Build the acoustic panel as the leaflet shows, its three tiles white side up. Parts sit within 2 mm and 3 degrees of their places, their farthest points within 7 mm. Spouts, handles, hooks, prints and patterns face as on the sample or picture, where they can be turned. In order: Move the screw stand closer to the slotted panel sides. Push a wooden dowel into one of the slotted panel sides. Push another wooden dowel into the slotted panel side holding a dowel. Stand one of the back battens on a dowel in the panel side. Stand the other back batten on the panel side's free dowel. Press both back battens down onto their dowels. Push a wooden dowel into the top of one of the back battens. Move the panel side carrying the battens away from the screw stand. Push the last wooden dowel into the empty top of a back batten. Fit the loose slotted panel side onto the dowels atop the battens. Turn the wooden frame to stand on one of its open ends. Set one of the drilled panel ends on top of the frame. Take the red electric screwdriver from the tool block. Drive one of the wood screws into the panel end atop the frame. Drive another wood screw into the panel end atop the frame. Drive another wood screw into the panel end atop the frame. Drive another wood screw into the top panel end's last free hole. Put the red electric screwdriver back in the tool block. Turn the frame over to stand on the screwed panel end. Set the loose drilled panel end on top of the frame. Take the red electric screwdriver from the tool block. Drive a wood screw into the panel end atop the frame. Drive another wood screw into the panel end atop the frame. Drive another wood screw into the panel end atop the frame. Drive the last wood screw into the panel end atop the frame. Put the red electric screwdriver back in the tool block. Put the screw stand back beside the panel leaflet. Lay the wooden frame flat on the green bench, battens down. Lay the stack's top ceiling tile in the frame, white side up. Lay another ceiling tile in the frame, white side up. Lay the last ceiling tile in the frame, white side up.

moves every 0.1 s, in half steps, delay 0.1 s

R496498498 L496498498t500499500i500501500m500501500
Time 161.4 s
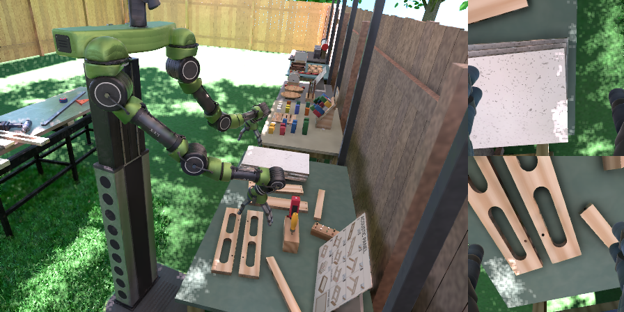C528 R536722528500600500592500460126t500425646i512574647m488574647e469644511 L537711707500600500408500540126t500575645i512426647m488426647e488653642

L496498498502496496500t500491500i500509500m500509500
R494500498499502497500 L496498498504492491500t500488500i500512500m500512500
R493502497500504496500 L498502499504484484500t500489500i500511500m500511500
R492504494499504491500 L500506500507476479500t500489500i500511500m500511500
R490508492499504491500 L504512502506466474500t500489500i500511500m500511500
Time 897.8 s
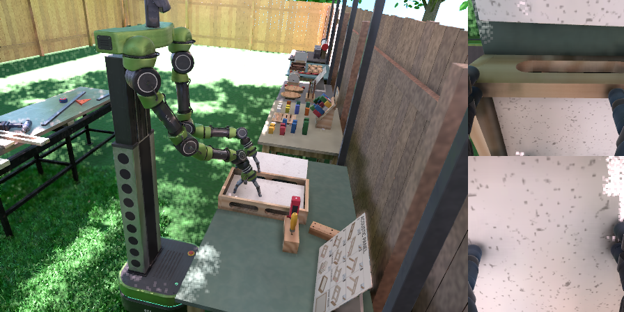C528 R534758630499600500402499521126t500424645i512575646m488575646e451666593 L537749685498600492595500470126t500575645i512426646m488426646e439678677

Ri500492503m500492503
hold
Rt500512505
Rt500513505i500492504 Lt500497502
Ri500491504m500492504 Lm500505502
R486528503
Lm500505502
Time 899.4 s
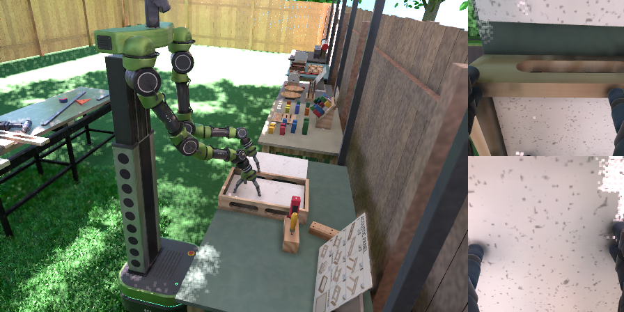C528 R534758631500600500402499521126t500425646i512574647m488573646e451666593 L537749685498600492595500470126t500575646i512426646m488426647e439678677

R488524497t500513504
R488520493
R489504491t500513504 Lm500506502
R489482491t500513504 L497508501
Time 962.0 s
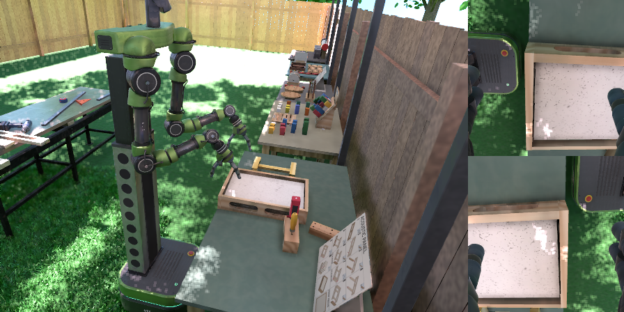C528 R501715604507600506402505520126t500426646i512573647m488573647e405678565 L520716692503599490597494476126t500574645i512426646m488427647e423677670

hold
hold
hold
hold
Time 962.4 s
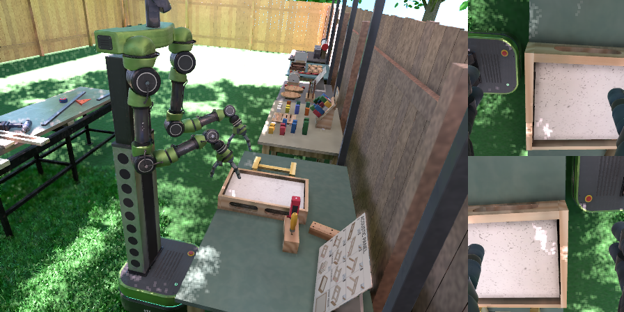C528 R501715604507600506402505520126t500426646i512573647m488573647e405678565 L520716692503599490597494476126t500574645i512426646m488427647e423677670

done
